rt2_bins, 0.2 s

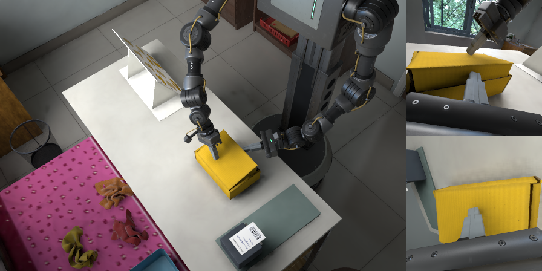R 579 21 104, 13 49 -86, -4 -86 -50, 0. L 459 85 96, 81 -58 -14, -58 -81 0, 0. Base. Camera 1098 643 1522, -33 -43 -84, -72 69 -7

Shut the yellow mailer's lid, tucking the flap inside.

0 128 128 123 128 128 128 254 105 131 140 128 128 128 255 128 128 128
